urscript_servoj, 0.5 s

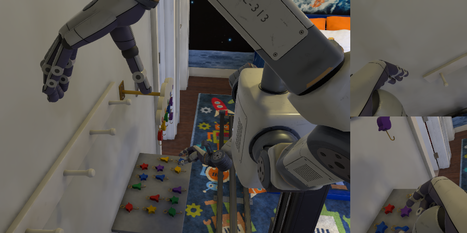R joints -40 39 -24 113 119 72 6, 291 -384 163, 86 -5 -50, -6 -100 0, 27, tips 15 18 125, 15 76 126, 6 44 74, -10 40 66, -21 39 59. L joints 0 136 43 73 125 -96 15, 414 368 921, 0 0 -100, -100 0 0, 96, tips 15 12 123, 21 -106 124, 4 -106 125, -13 -107 122, -28 -104 102. Torso joints 941. Base. Camera 310 763 1120, 1 -85 -53, -100 -1 0
servoj([-0.7068, 0.6775, -0.4213, 1.9660, 2.0705, 1.2634, 0.1104]) # right
rq_move(183) # right
set_thumb([0.015, 0.018, 0.125]) # right
set_index([0.015, 0.076, 0.126]) # right
set_middle([0.006, 0.044, 0.074]) # right
set_ring([-0.010, 0.040, 0.066]) # right
set_little([-0.021, 0.039, 0.059]) # right
servoj([-0.0074, 2.3733, 0.7447, 1.2744, 2.1771, -1.6678, 0.2686]) # left
rq_move(0) # left
set_thumb([0.015, 0.012, 0.123]) # left
set_index([0.021, -0.106, 0.124]) # left
set_middle([0.004, -0.106, 0.125]) # left
set_ring([-0.013, -0.107, 0.122]) # left
set_little([-0.028, -0.104, 0.102]) # left
set_torso([0.941])
set_base([0.000, 0.000, 0.0000])

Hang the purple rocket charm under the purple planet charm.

servoj([-0.5330, 0.5893, -0.5181, 1.8404, 2.3952, 1.2718, -0.2995]) # right
rq_move(184) # right
set_thumb([0.015, 0.017, 0.125]) # right
set_little([-0.022, 0.039, 0.059]) # right
servoj([-0.0082, 2.3748, 0.7453, 1.2707, 2.1779, -1.6691, 0.2672]) # left
set_base([0.000, 0.000, 0.0001])
